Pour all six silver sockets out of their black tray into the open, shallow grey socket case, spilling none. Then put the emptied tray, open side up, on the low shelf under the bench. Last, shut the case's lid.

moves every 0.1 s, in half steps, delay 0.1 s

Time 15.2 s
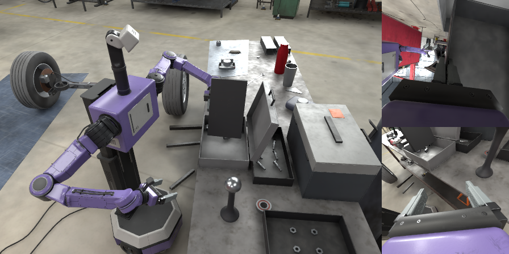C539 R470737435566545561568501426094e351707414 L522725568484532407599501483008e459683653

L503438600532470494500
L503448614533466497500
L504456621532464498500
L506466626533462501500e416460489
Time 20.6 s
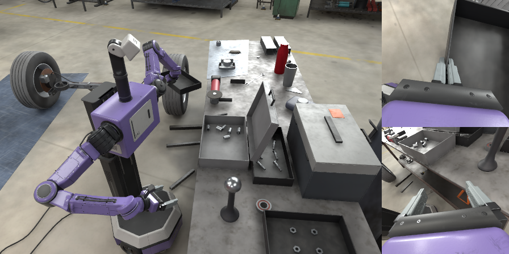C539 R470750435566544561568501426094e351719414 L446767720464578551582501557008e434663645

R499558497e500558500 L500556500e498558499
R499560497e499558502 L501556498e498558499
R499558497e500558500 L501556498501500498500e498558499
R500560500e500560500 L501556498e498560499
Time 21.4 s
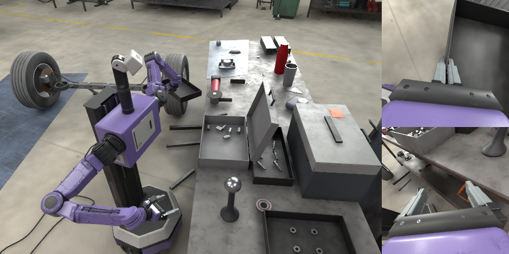C539 R470768435566545561568501426094e351737414 L446786720464578551582500557008e434681645

R500554500e499556502 L500552500e496554498
R501556498e500554500 L500552500e498554499
R499554497e500554500 L501550498e496554498
R499556497e500556500 L501552498e496554498
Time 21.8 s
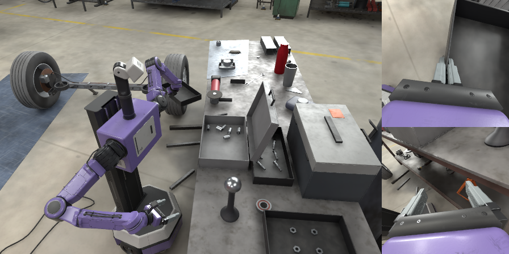C539 R470777435566544561568501426094e351746415 L446795720464578551582500557008e434690645

R498556499e499556502 L501552498e496556498
R500558500e500556500 L500554500e498556499
R500558500e500556500 L500554500e498556499
R500556500e500556500 L500554500e498556499
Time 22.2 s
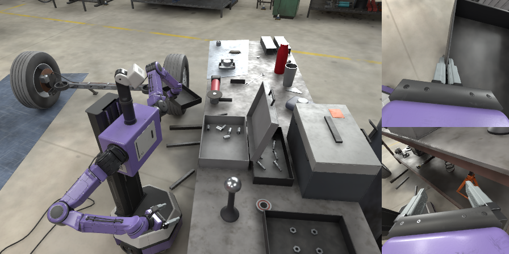C539 R470785435566544561568501426094e351755415 L446803720464578551582500557008e434698645

R501556498e500556500 L500554500e498556499
R500554500e500556500 L500552500e498556499
R500552500e499558502 L500548500e497554496
R500544500e497556501 L501540498e494548495
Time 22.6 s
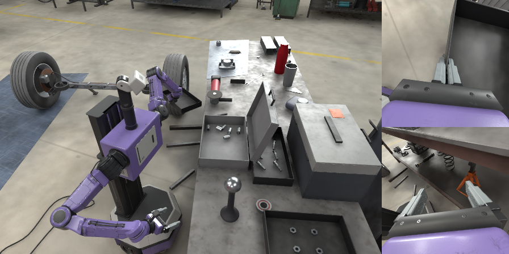C539 R470794435566545561568501426094e351763414 L446812720464578551582500557008e434707645

R498532499e497544501 L501530498e494538495
R499520497e497528501
hold
L500502500
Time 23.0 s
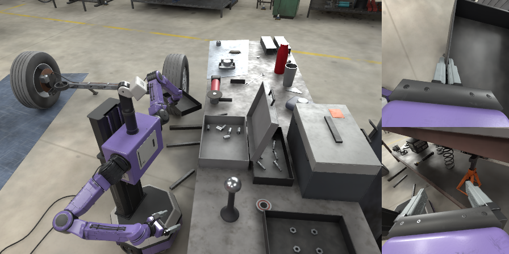C539 R470800435566545561568501426094e351771415 L446817720464578551582500557008e434713644

R500502500
R500502500
hold
hold
L510496489504502500500
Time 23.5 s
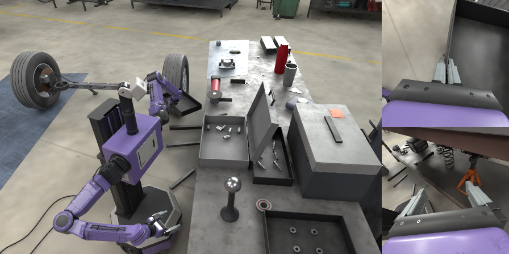C539 R470800435566545561568501426094e351771414 L446818720464578551582500557008e434714644

L520496474506502501500
L538494452510504503500
L552496432513506506500
L566502413514510507500
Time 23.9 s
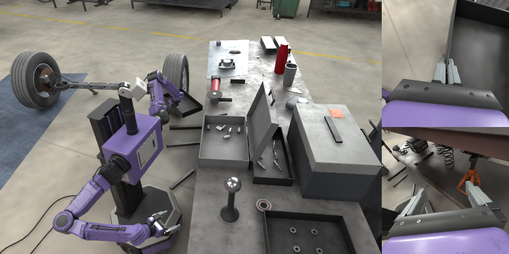C539 R470800435566545561568501426094e351771414 L449817716464576554583500556008e435712643

L576510397516514508500e553484493
L582520387514518507500
L582530382514520507500
L582540382511522505500
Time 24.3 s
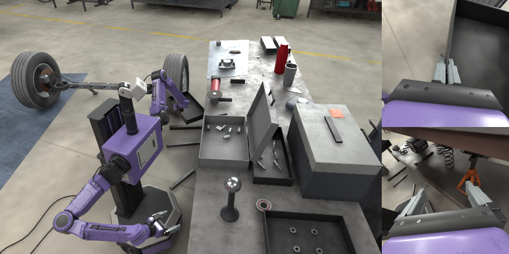C539 R470800435566545561568501426094e351771414 L460819701464569563587500549008e442709642

L582548382510522503500e570536517
L581556384508524502500e575548520
L578564385506524501500e579562522
L576572388504526500500e577576521
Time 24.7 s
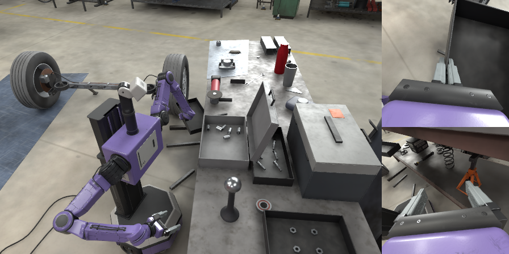C539 R470800435566545561568501426094e351771414 L473826683470564570592500539008e452714644

L575576390503526499500e575590520
L576582393501528498500e572600516
L575584395499528497500
L576590397499528497500
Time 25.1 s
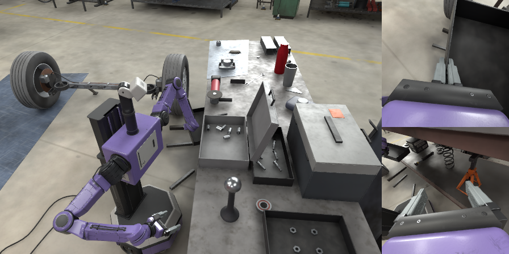C539 R470800435566545561568501426094e351771414 L485838667480563575597500525008e464726647

L575592399496526498500
L578594403495526497500
L579596405495526497500
L580598408493524496500
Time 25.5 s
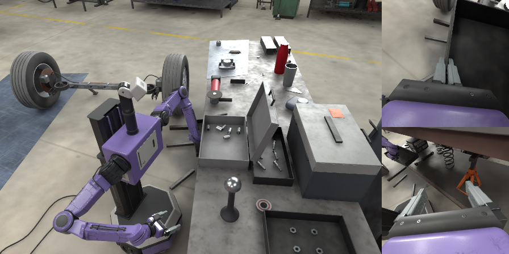C539 R470800435566545561568501426094e351771414 L496853652490564576599501512008e473745648

L582598409493524496500
L584598413491522496500
L588598414490522497500e530614450
L591600418490518497500
